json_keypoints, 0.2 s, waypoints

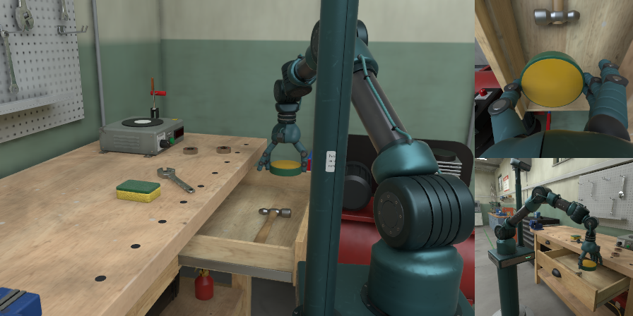R 666 235 140, 0 0 -100, 17 98 0, 99, tips 0 -62 144, 35 78 145, 12 55 147, -12 55 147, -35 82 144. Camera -709 246 562, 95 10 -28, 11 -99 1
{"arm": {"points": [666.7, 235.4, 259.9, 656.0, 176.2, 140.1, 676.8, 293.8, 139.7], "thumb": [0.0, -62.3, 144.4], "index": [34.5, 78.0, 145.3], "middle": [11.5, 55.2, 146.8], "ring": [-11.5, 55.4, 146.9], "little": [-34.5, 81.7, 143.9]}}

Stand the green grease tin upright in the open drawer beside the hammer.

{"arm": {"points": [666.1, 239.6, 209.9, 657.2, 187.8, 90.1, 675.4, 290.5, 89.8], "thumb": [0.0, -37.5, 145.4], "index": [34.5, 77.9, 145.4], "middle": [11.5, 35.3, 146.8], "ring": [-11.5, 34.6, 146.9], "little": [-34.5, 81.3, 144.0]}}
